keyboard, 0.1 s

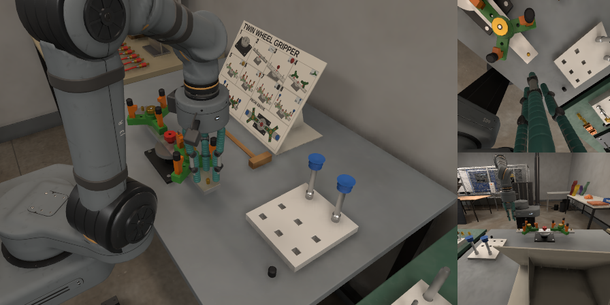R -51 510 567, 0 100 1, 83 0 56, 32. Base. Camera 1523, 0 63 78, 100 0 0

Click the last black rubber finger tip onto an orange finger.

> d18 f9 s18
